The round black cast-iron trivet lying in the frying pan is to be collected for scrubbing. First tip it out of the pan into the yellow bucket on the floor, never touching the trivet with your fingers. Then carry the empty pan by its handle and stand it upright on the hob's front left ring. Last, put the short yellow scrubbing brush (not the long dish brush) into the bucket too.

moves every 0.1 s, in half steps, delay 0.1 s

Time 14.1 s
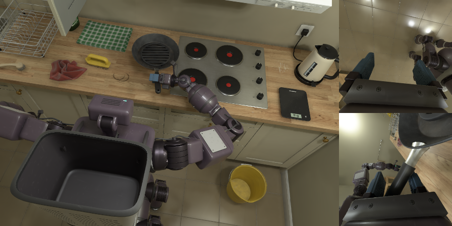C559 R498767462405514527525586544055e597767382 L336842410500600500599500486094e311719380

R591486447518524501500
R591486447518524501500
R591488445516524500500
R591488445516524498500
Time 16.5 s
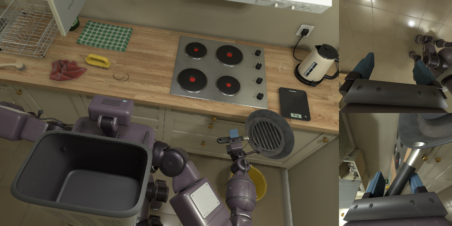C559 R603779384506514599533593485056e573753259 L337842409500600500599500486094e311719380

R552568440501528504500e434556479
R548580451501524508500e449560493
R540590470500518512500e491530507
R533596491498512514500e481568521
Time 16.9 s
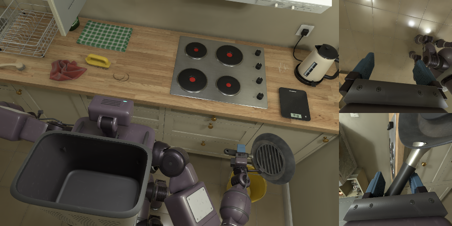C559 R613797374521517596513597481056e565761257 L337842409500600500599500486094e311719380

R529602508498508516500e502564530
R521612521499504520500e530546542
R513606535497498521500e551524549
R506590544496494515500e548524552
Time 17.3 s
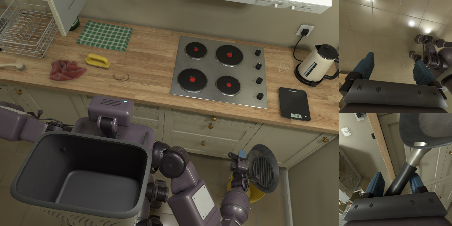C559 R619820378519521596486597481057e573769266 L337842409500600500599500486094e311719380

R502576542497492510500e478590547
R501566534497494507500e451604541
R501556532495496505500e459584536
R498540527499496504500e482550531
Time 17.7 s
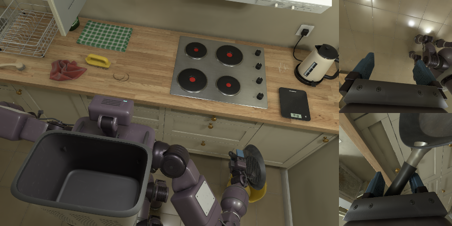C559 R619834386510524597473594480056e572784276 L337842410500600500599500486094e311719380

R499516508e493518511
R500498500e493502497
Re493498493
Re491500493
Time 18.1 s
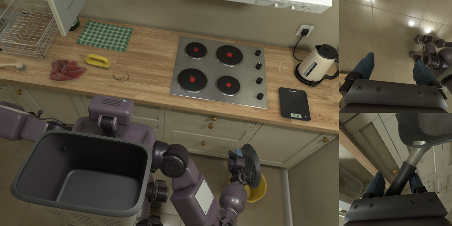C559 R619837388509524597470593480055e572785279 L336842410500600500599500486094e311719380

R500494498494500485500e491502493
R500492500491498481500e491504495
R500492498493500481500e491504495
R500492500495500482500e492506499
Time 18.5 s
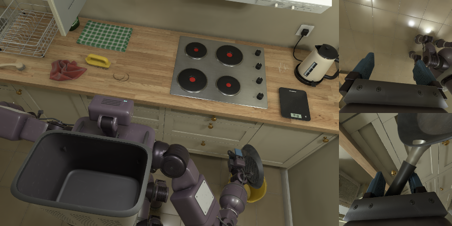C559 R619837387510528595474593475054e572785278 L337842409500600500599500486094e311719380

Re492506499
R500494500498498486500e494506501
R498494498498498486500e494506499
R500494500496500486500e496504499
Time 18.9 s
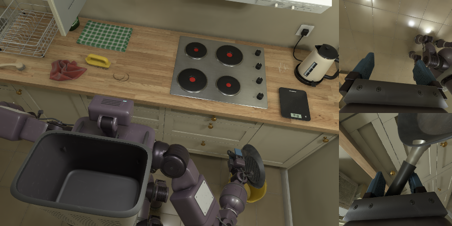C559 R619837388509529595475593474054e572785278 L337842409500600500599500486094e311719380

Re496502499
R500492498e494504499
R498492498500500486500e492506499
R500494498e494506499
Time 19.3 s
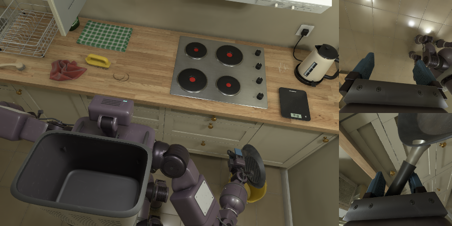C559 R619837387510530595475593473054e572785278 L337842409500600500599500486094e311719380

R500494500498500486500e496504501
R500494498e496504501
Re496504501
Re494506501
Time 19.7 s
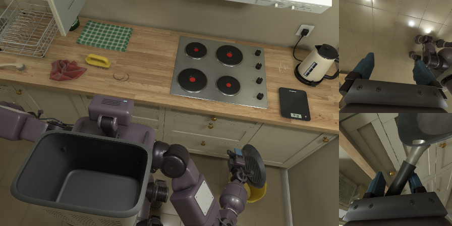C559 R619837387510530595476593473054e572785278 L337842409500600500599500486094e311719380

Re496506501
R500492498e496504499
Re496504501
Re496504501
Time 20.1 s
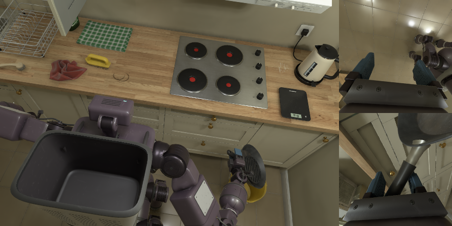C559 R619837387510531595476593473054e572785278 L337842409500600500599500486094e311719380

Re494504499
Re494506501
Re496504501
Re496504501
Re496504501
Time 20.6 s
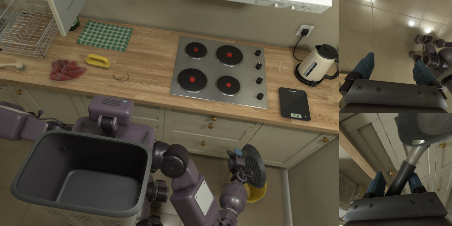C559 R619837387510530595476593473054e572785278 L337842410500600500599500486094e311719380

Re494504499
Re496504501
Re496504501
R500498498e496506501 L498506498
R500508498496500486500e496508501 L498514498e501510510
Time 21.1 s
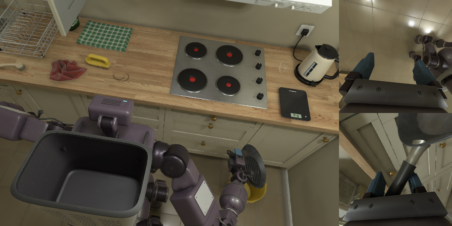C559 R619837387510530595476593473054e572785278 L337842409500600500599500486094e311719380

R499520496e494516501 L499526496498500500500e502520514
R499530496e492526503 L500536498e503528518
R497538496498500488500e489534506 L499544496498500500500e506534525
R498544498496500488500e485540510 L498550500e506538531
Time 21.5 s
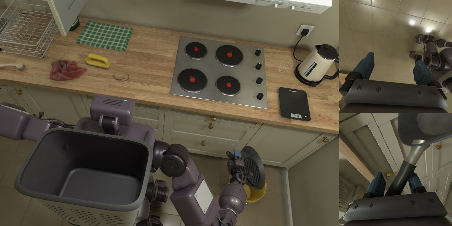C559 R619844387510532594476593471054e571790279 L337849408500600498599500486094e312725384

R499552496e482544515 L498558498498500500500e505544536
R501544496e484540512 L498550498e507538533
R500538498e484536512 L498544500e507532533
R499534496496500486500e483532510 L497540496e509528535
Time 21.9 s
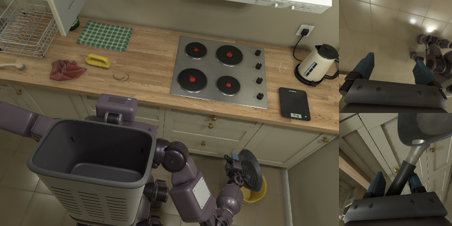C559 R619855386510533594476592470053e569797282 L336860408500600497599500486094e313734391

R499532496e483532508 L498536500e509526537
R500532498e483534510 L498538498e510530539
R500534498e484534512 L498540498e510532541
R500532498e483532510 L500538500500500500500e510530543
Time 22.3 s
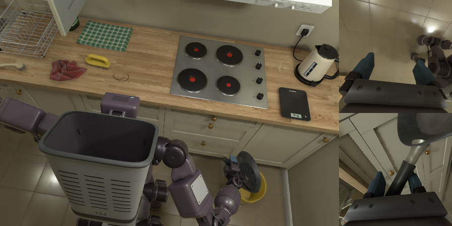C559 R619864386510534594476592469053e567804285 L336869408500600497599500486094e315740400

R500532498e482534513 L500538500e510532543
R502532498e482534513 L498538500e510534543
R500530498e481534511 L498536502e512532543
R500530498e484534512 L500538502e512534543
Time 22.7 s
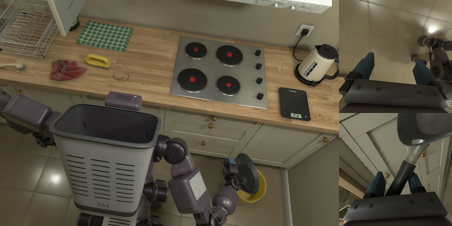C559 R618872386510534594476592470053e565810288 L336877408499600497599500486094e317747409

R500532498e484536512 L500540500e512538545
R500534500e482538513 L500542500502500500500e513540547
R500532500500502488500e482540515 L501540504e513540549
R500534502e482542515 L501542504e513544547
